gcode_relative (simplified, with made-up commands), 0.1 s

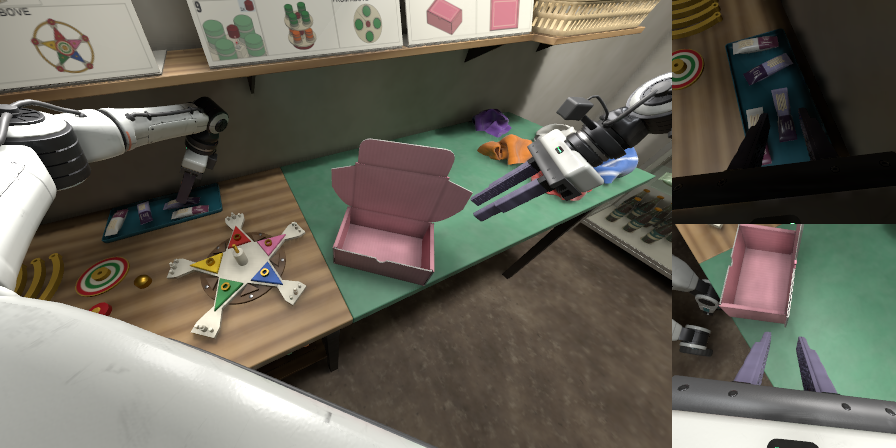R 574 -163 942, -4 51 -86, 100 4 -2, 40. L 481 605 851, -29 53 -80, 85 52 4, 46. Base. Head 18 49. Camera 144 25 1281, 63 21 -75, 32 -95 0

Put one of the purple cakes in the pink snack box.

T2 G91 G1 X-2.5 Y4.1 Z-7.4 A0.0 B0.0 C0.6 S41.7
